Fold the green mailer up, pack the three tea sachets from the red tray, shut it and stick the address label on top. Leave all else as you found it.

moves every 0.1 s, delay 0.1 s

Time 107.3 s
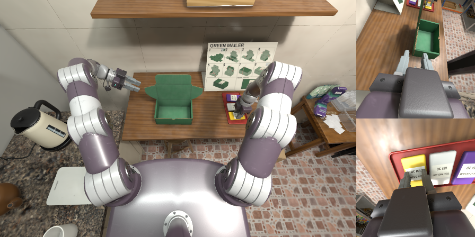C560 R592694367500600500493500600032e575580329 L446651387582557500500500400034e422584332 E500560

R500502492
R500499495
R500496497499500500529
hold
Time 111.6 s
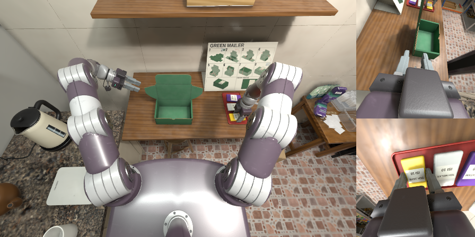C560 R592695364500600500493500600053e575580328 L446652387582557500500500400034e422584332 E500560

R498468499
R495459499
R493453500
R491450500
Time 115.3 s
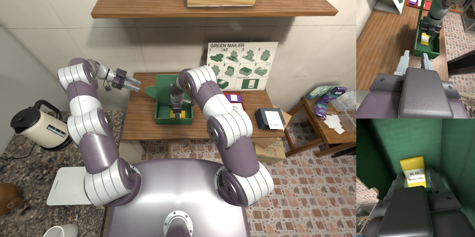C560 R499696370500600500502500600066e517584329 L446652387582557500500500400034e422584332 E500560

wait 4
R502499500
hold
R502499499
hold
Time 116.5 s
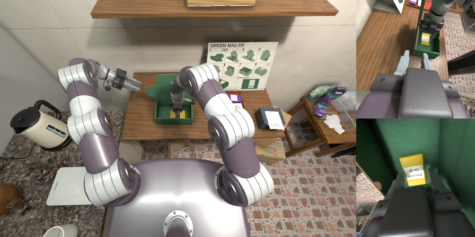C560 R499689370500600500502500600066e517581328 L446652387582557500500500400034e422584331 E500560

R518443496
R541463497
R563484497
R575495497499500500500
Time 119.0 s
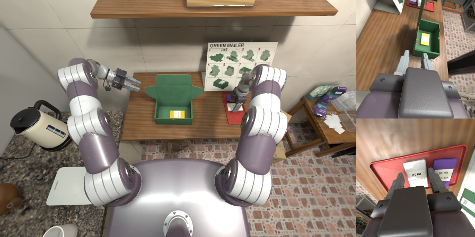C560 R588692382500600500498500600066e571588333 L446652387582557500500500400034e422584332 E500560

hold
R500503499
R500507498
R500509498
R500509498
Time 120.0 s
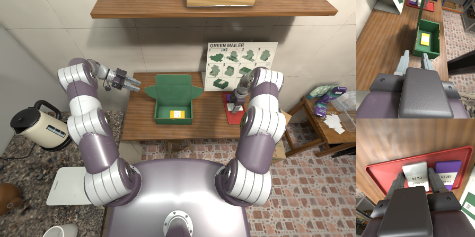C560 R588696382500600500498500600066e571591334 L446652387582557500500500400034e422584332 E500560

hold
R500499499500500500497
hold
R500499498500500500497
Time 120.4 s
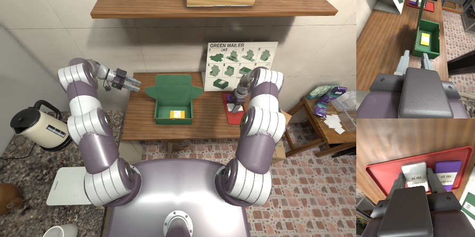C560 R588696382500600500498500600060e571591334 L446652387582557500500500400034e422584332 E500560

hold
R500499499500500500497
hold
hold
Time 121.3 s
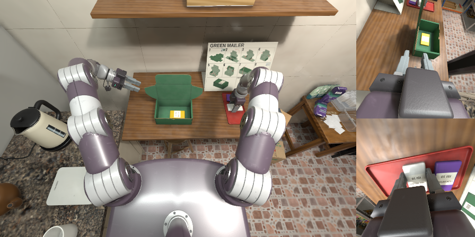C560 R588696382500600500498500600054e571591334 L446652387582557500500500400034e422584332 E500560

R499480498
R497467497
R492458492499500500497
R488453488
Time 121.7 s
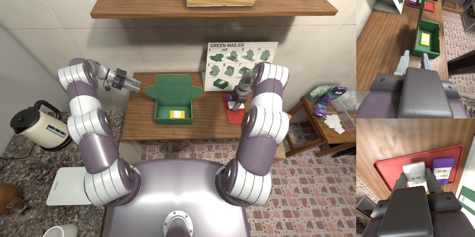C560 R587686381500600501498499600053e570584332 L446652387582557500500500400034e422584332 E500560

R485451486500500500500
R487461488
R493480493
hold
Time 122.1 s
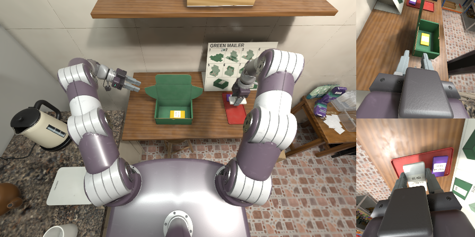C560 R582669377500600501498499600052e566568326 L446652387582557500500500400034e422584332 E500560

R500500499
hold
R484498494
R457496486500501500500
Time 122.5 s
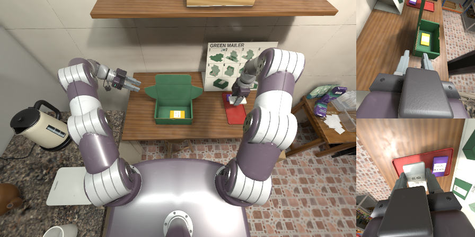C560 R581669377500600500498500600052e566567325 L446652387582557500500500400034e422585332 E500560

R436495481500502500500
R429495480500502500500
R427496483500502500500
R428498489
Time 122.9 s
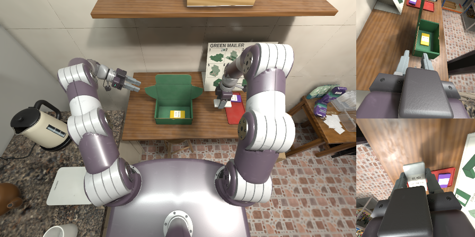C560 R555668370500600501500499600052e553561322 L446652387582557500500500400034e422584332 E500560

R428499495
R428500499
R427501501
R426501501
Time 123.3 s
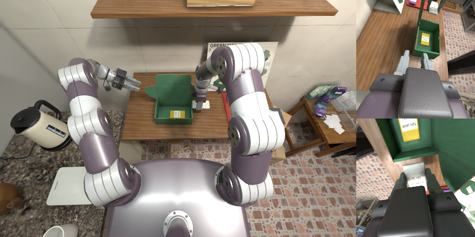C560 R524668369501600500501500600052e536560320 L446652387582557500500500400034e422585332 E500560

R433508502500500501500
R444521502
R462536502
R482547502
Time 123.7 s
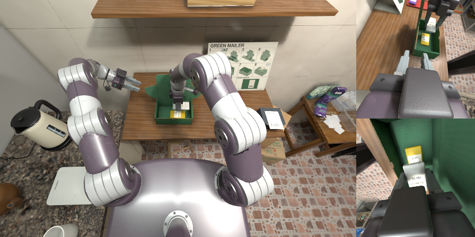C560 R498674370501600500501500600052e521568322 L446652387582557500500500400034e422584332 E500560

R496544501
R501529501
R502517500
R501512499
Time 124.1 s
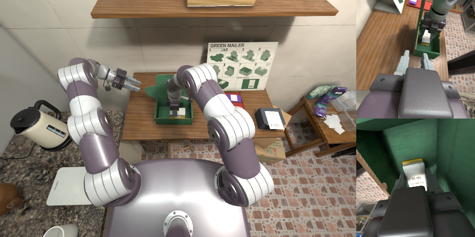C560 R496689370500600499501501600052e516580327 L446652387582557500500500400034e422584332 E500560

R501509498501500500515
R501504499
hold
hold
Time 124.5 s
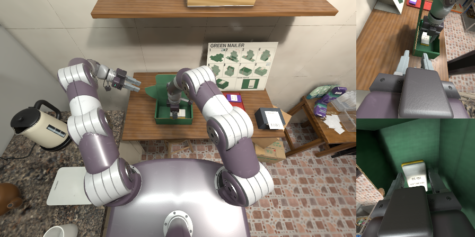C560 R496693370500600500501500600067e515583328 L446652387582557500500500400034e422584332 E500560

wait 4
R502499499
hold
hold
hold
R501474498
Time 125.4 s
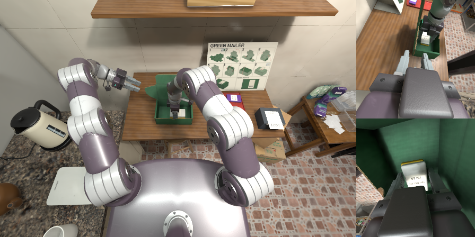C560 R496693370500600500501500600067e515583328 L446652387582557500500500400034e422584332 E500560

R502450497
R511443496e512457488 Le500502500
R525450496
R545469497
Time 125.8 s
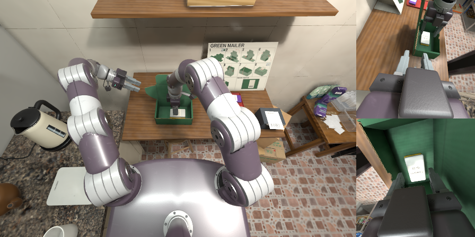C560 R498677370500600501501499600067e518571324 L446652387582557500500500400034e422585332 E500560

R563488497
R572497496
R573498496
R572499497
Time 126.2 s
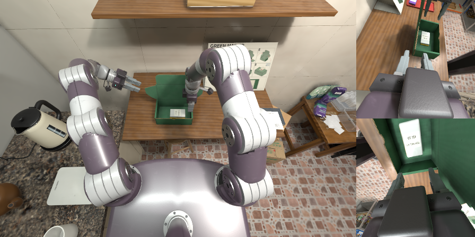C560 R521670369500600501501499600067e532561322 L446652387582557500500500400034e422585332 E500560

R572499501500501499500
R570501512500502497500
R567504524501503495500
R565506533502503494500
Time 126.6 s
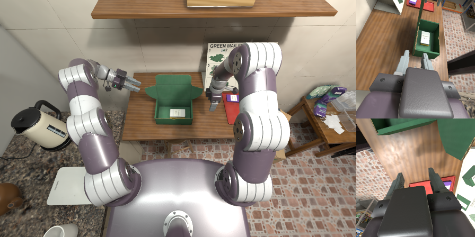C560 R550670371500600501502499600067e548561323 L446652387582557500500500400034e422585332 E500560

R564507536503503494500
R561510536503504494500
R556515534503503495500
R544524530503502496500
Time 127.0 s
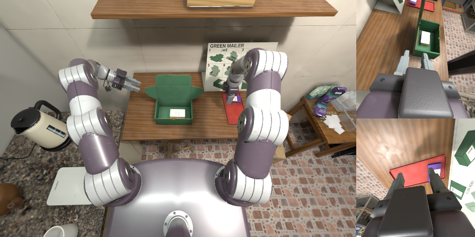C560 R576673385508600503507497600067e560572330 L446652387582557500500500400034e422585332 E500560

R533532525
R525537522
R521536519
R513524511
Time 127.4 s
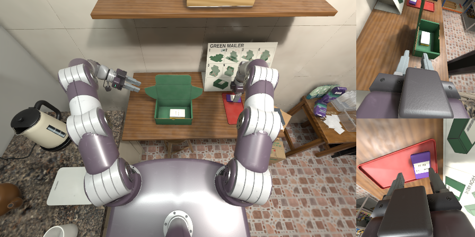C560 R591685397510599504509495599067e568593337 L446652387582557500500500400034e422585332 E500560

hold
hold
R500498499
hold
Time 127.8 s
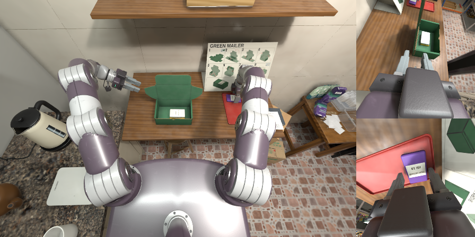C560 R595692399511599505509494599067e570602338 L446652387582557500500500400034e422585331 E500560

hold
hold
hold
R499499498
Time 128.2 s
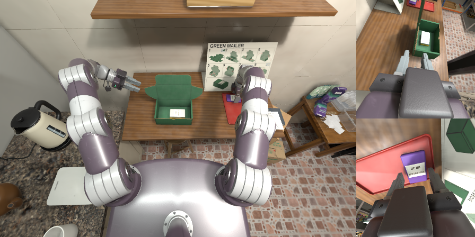C560 R595692400511599505509494599067e570602338 L446652387582557500500500400034e422585331 E500560

hold
R499499498
hold
hold
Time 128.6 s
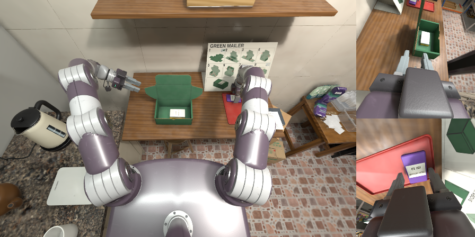C560 R595692400511599505509494599067e570602338 L446652387582557500500500400034e422585332 E500560

R500502498
R500505498
R500506498
R500505499
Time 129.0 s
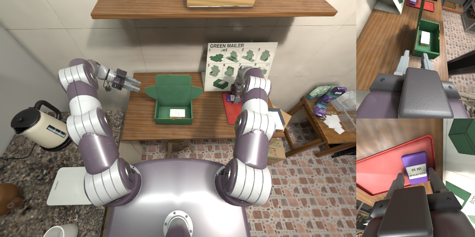C560 R595693399511599505509494599067e570603338 L446652387582557500500500400034e422585332 E500560

R500506498
R500506498
R500503498
hold
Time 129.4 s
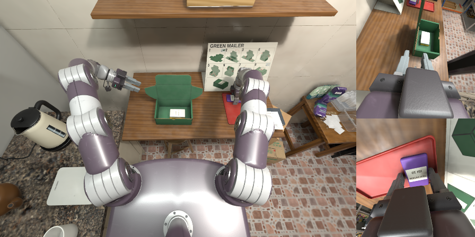C560 R595696399511599505509494599067e570605338 L446652387582557500500500400034e422585332 E500560

R500499498500500500497
hold
hold
R500499499500500500497
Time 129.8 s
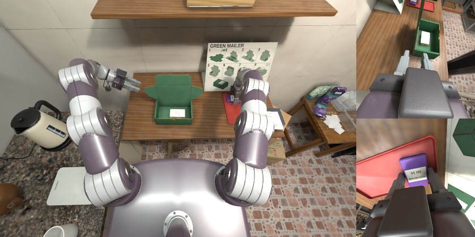C560 R595696399511599505509494599064e570605338 L446652387582557500500500400034e422585332 E500560

hold
R499499499500500500497
hold
R500498498500500500497
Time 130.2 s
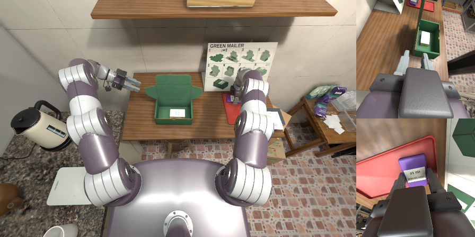C560 R594696399511599505509494599059e570606338 L446652387582557500500500400034e422585332 E500560

hold
R500499499
R500499499500500500497
hold
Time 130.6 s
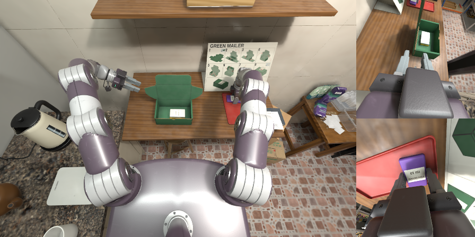C560 R595696400511599505509494599056e570606338 L446652387582557500500500400034e422585332 E500560

hold
R499499498501500500497
R499497498
R498485496
R495473493500500500497
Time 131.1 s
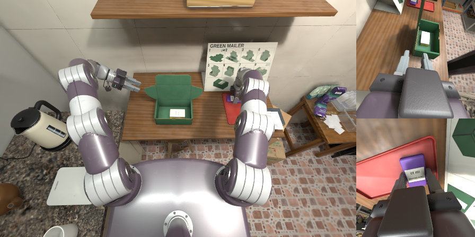C560 R594696399511599505509494599054e570605338 L446652387582557500500500400034e422585332 E500560

R487462487
R480456480
R476452475
R476455475
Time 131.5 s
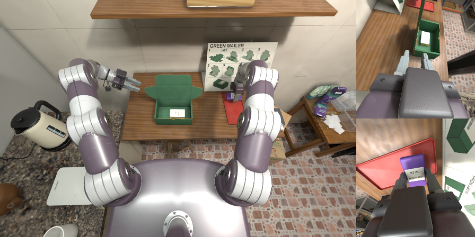C560 R590682395511599506509493599052e567587335 L446652387582557500500500400034e422585331 E500560

R485472483
R495490493
R500499499
hold
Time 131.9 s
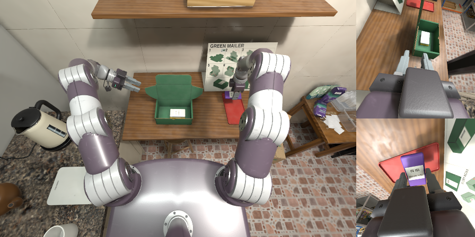C560 R583670389511599506509493599052e563573330 L446652387582557500500500400034e422585332 E500560

hold
hold
R500497498
hold
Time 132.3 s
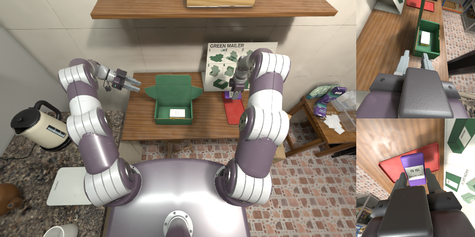C560 R583670388511599505509494599052e563573330 L446652387582557500500500400034e422585332 E500560

hold
hold
R475497483500499500500
R450495468500497500500
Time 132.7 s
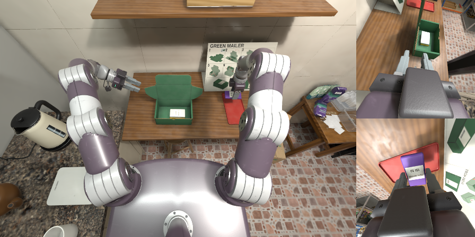C560 R582670388511599505509494599052e563573330 L446652387582557500500500400034e422585331 E500560

R438493461500496500500
R437494461499496500500
R436496466499497501500
R435497473499497501500
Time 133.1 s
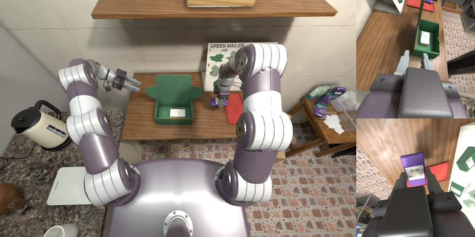C560 R557668373512599506503493600052e551561323 L446652387582557500500500400034e422585332 E500560

R432499484
R430501494
R428501500
R429503501500500501500
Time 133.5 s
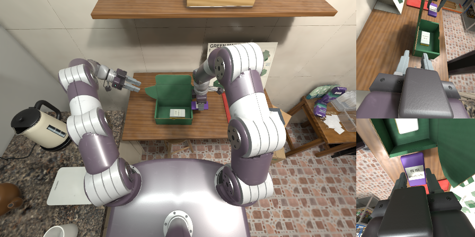C560 R528668368511599506501494600052e534559319 L446652387582557500500500400034e422585332 E500560

R434510501
R444520501
R465534502
R486544502
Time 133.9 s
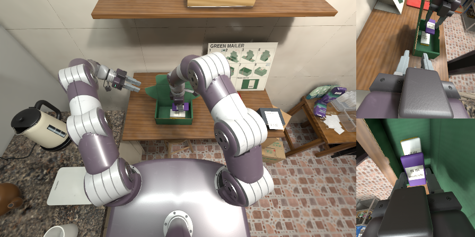C560 R502674369511599506501494600052e519567320 L446652387582557500500500400034e422585332 E500560

R497537500
R500522499
R501513499
R501511499501500500514
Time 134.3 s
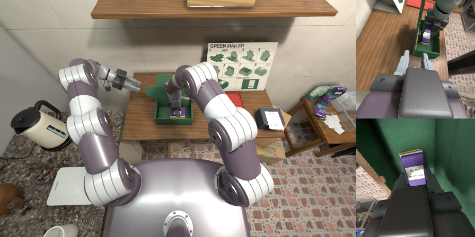C560 R500687370511599506501494600053e515578324 L446652387582557500500500400034e422585331 E500560

R501507499
R501503499500500500500
hold
hold
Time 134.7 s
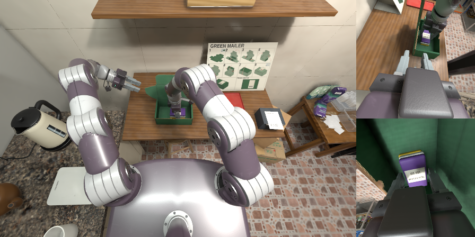C560 R501690370511599506501494600066e515580326 L446652387582557500500500400034e422585332 E500560

hold
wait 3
R502500500
hold
R501499499
